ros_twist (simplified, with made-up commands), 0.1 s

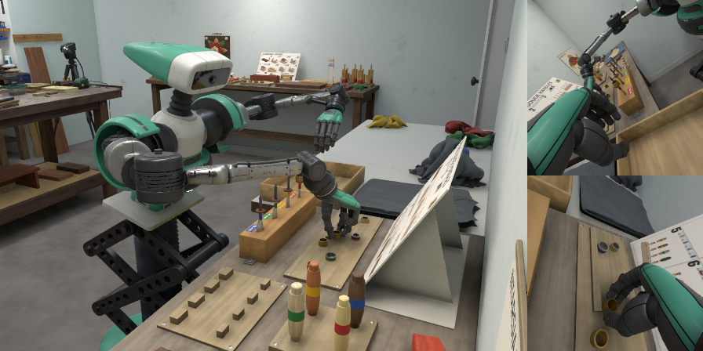R 596 -42 31, 0 0 -100, 50 87 0, 17, tips 15 31 125, 24 62 126, 6 62 126, -10 40 64, -21 39 57. L 427 291 149, 3 -34 -94, -8 94 -34, 34, tips 15 -22 125, 21 -71 125, 4 -71 126, -12 -72 122, -27 -74 109. Base. Camera 901 -1038 524, -43 84 -32, 89 45 0

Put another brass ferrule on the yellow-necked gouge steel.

right_twist: {linear: {x: -0.093, y: 0.019, z: 0.194}, angular: {x: 0.00, y: 0.01, z: -0.18}}
right_gripper: {position: 0.002}
right_thumb: {thumb_x: 0.000, thumb_y: 0.000, thumb_z: 0.000}
right_index: {index_x: 0.000, index_y: 0.000, index_z: 0.000}
right_middle: {middle_x: 0.000, middle_y: 0.000, middle_z: 0.000}
right_ring: {ring_x: 0.000, ring_y: -0.001, ring_z: -0.012}
right_little: {little_x: 0.000, little_y: 0.000, little_z: 0.000}
left_twist: {linear: {x: 0.000, y: 0.000, z: 0.000}, angular: {x: 0.00, y: 0.00, z: 0.00}}
left_gripper: {position: 0.034}
left_thumb: {thumb_x: 0.000, thumb_y: 0.000, thumb_z: 0.000}
left_index: {index_x: 0.000, index_y: 0.000, index_z: 0.000}
left_middle: {middle_x: 0.000, middle_y: 0.000, middle_z: 0.000}
left_ring: {ring_x: 0.000, ring_y: 0.000, ring_z: 0.000}
left_little: {little_x: 0.000, little_y: 0.000, little_z: 0.000}
cmd_vel: {linear: {x: 0.000, y: 0.000}, angular: {z: 0.00}}
